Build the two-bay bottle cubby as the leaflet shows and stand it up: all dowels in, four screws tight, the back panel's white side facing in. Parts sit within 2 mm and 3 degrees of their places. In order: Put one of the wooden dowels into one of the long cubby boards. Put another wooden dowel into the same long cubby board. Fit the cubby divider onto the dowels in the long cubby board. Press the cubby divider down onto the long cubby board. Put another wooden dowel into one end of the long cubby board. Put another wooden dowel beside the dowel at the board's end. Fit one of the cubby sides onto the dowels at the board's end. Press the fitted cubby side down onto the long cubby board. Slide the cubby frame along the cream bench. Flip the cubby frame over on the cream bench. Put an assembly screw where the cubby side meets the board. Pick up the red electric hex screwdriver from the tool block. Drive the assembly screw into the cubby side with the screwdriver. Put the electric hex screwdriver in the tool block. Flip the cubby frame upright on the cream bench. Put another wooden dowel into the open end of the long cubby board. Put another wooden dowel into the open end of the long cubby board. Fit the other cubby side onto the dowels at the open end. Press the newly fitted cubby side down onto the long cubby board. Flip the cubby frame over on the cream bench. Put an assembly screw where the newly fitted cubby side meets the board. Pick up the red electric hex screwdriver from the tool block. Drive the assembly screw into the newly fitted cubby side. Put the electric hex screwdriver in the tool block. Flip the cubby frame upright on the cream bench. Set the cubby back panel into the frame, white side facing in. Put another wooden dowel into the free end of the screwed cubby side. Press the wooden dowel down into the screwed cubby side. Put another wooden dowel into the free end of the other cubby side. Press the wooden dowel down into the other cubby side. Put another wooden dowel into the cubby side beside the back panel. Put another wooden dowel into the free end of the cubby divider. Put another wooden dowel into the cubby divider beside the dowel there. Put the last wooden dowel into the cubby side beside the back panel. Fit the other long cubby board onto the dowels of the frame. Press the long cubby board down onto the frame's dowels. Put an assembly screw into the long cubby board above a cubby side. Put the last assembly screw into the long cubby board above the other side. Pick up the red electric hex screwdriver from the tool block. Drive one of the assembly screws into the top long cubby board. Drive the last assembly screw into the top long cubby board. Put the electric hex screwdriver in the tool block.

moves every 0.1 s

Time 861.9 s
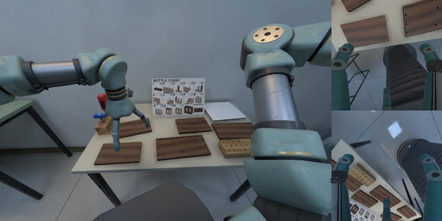C536 R618564273500600500404500471142t500418647i571541647m429541647e574508326 L473577334500600500596500529142t500582647i571459647m429459647e413518296 E482535

E688500
E686500
E679500
E669500
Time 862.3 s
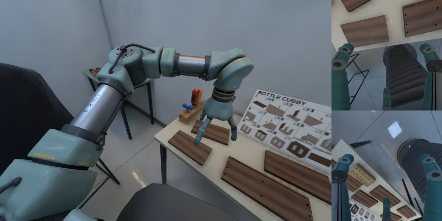C536 R614564178500600500412500547142t500418647i571541647m429541647e619508246 L553577324500600500589500453142t500582647i571459647m429459647e484518338 E527535

E654500
E635500
E614500
E589500
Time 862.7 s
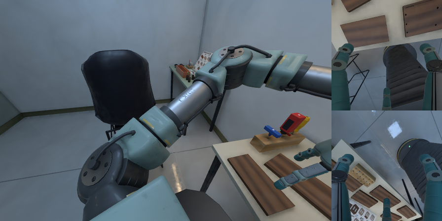C535 R563564123500600500454500589142t500418647i571541647m429541647e607508176 L597577277500600500546500411142t500582647i571459647m429459647e548518328 E562535

E563500
hold
hold
hold
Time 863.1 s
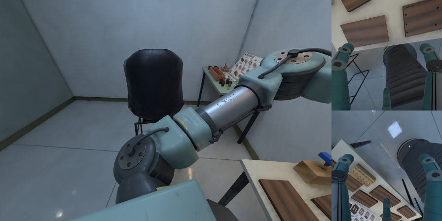C535 R539564112500600500474500597142t500418647i571541647m429541647e592508155 L604577255500600500526500404142t500582647i571459647m429459647e568518316 E574535

hold
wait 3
E498501
E484503
E457508
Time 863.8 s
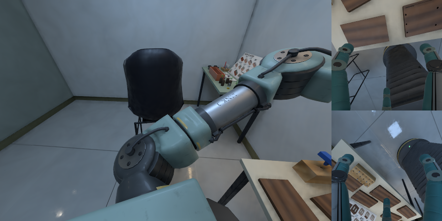C536 R541564113500600500472500596142t500418647i571541647m429541647e594508157 L604577258500600500529500404142t500582647i571459647m429459647e566518317 E573536

E424513
E391519
E365524
E348527
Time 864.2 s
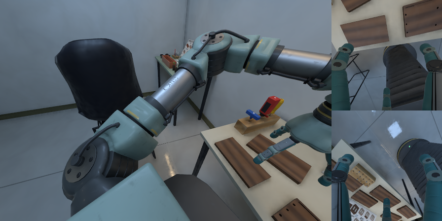C540 R588562143500600500433500574142t500418647i571541647m429541647e617506205 L582576301500600500567500426142t500582647i571459647m429459647e522516338 E547540

E343528
E348527
E364524
E390520
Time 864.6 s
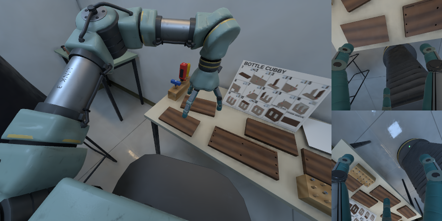C547 R624560212500600500402500522142t500418647i571541647m429541647e611504280 L527574337500600500598500479142t500582647i571459647m429459647e456514332 E512547

E424514
hold
hold
hold
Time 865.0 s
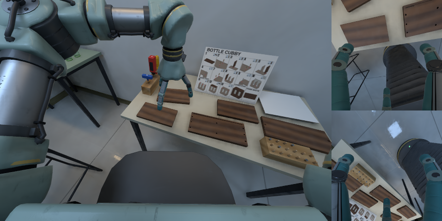C549 R626560238500600500400500502142t500418647i571541647m429541647e599504301 L506573341500600500600500498142t500582647i571459647m429459647e438514322 E500549

hold
hold
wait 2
L491494504504500500500
L483490508507500501500
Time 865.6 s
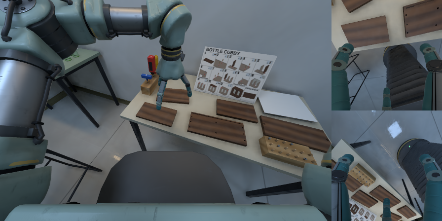C549 R626560238500600500400500502142t500418647i571541647m429541647e599504302 L504573341500600501600500499142t500582647i571459647m429459647e437514322 E500549

L473487511509500501500
L467487510509500502500
L463488509509500502500
L461489507509500502500
